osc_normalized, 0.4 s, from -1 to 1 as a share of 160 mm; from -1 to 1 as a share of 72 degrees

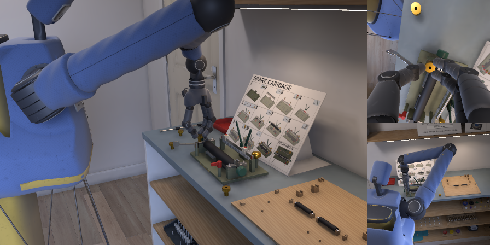R 581 -19 94, 0 1 -100, 89 45 0, 13, tips 0 -18 176, 15 18 177, -15 17 177. Base. Camera 323 -1454 597, 13 94 -30, 99 -15 -5

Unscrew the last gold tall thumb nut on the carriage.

[0.003, -0.004, 0.001, -0.002, -0.006, 0.349, 1.00, 0.000, 0.000, 0.000, 0.000, 0.000, 0.000, 0.000, 0.000, 0.000, 0.000, 0.000, 0.000]
